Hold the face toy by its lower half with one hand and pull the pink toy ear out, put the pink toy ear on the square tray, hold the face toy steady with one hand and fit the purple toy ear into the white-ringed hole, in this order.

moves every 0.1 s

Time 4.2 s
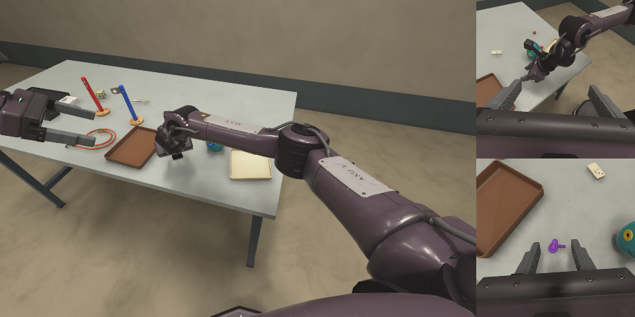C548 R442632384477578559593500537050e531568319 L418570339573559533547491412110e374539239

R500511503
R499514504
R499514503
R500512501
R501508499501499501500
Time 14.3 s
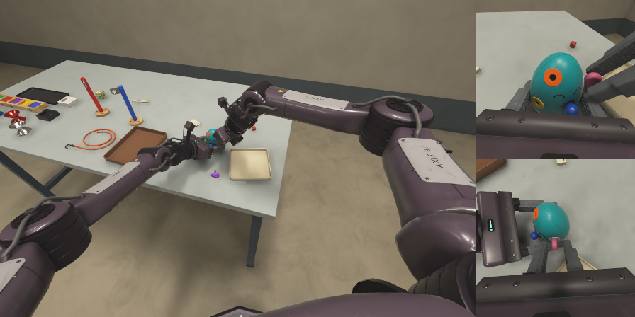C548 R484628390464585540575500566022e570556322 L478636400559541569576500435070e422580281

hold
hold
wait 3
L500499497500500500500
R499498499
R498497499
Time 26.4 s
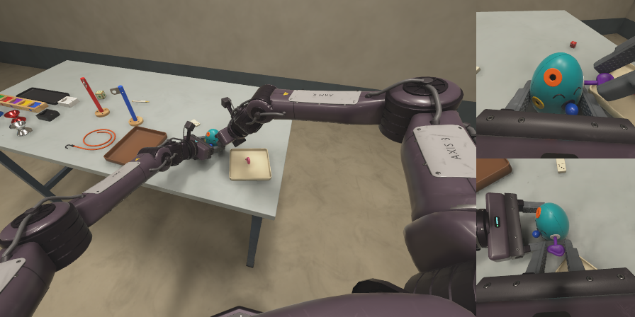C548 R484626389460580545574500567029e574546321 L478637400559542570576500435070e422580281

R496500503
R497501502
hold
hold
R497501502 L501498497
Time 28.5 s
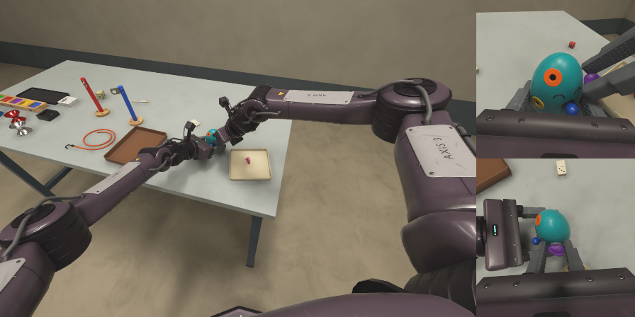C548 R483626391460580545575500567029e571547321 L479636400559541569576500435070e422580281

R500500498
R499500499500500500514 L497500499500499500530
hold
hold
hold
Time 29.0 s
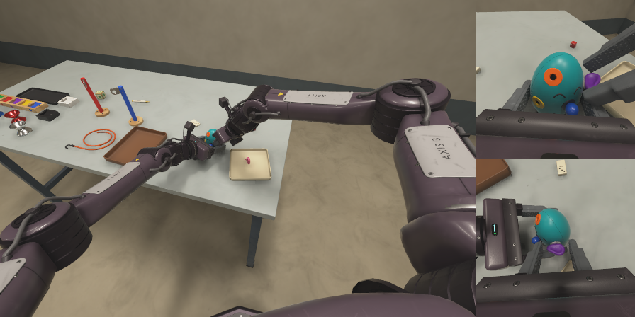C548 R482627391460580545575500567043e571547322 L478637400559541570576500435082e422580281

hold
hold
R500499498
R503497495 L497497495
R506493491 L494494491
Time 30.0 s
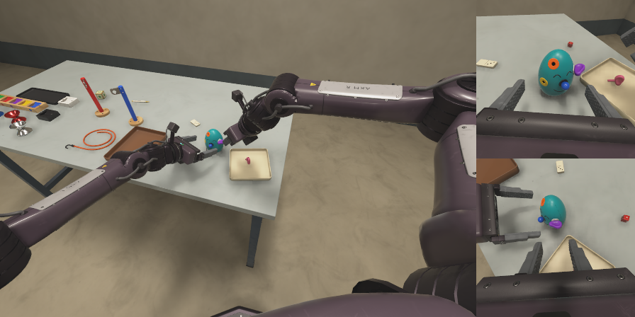C548 R493614379460580545575500567043e587542315 L469629389558541570577500436100e402578271

R510484487e510491493 L479478474
R504492493 L483482481
R501497497 L489489488
L496495494
hold
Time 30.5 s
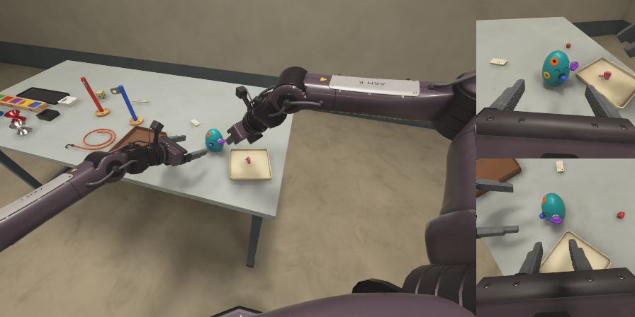C548 R496610376460580545575500567043e590539313 L461621380559541570576500436100e391574263

hold
L500499498
hold
R500499499
L500499499
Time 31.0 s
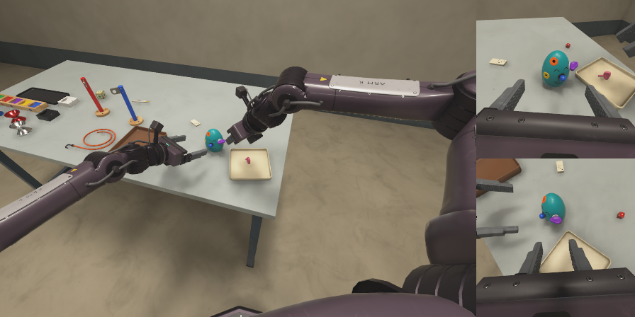C548 R496610376460580545575500567043e590539313 L461621380559541570576500435100e391574263

hold
hold
hold
hold
hold
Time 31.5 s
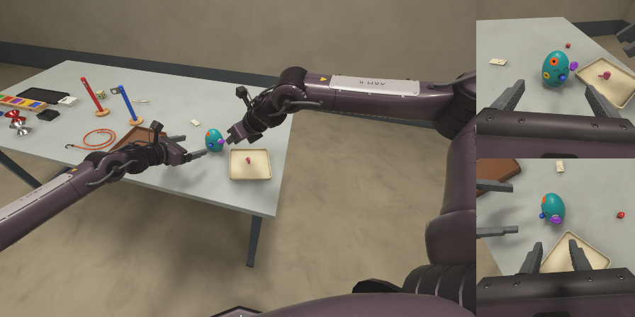C548 R496610376460580545575500567043e590539313 L461621380559541570576500435100e391574263

done
